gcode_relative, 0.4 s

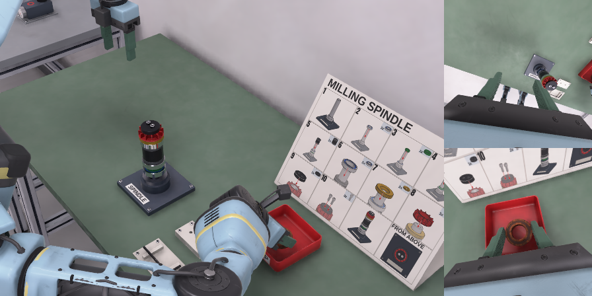R 641 -315 49, 64 -2 -77, -4 -100 0, 54. L 567 170 314, 0 0 -100, 17 -99 1, 66. Base. Camera -9 -892 1006, 49 59 -64, 77 -64 1

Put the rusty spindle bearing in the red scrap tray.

T1 G91 G1 X6.6 Y2.0 Z-23.8 A0.0 B0.0 C0.0 S43.5
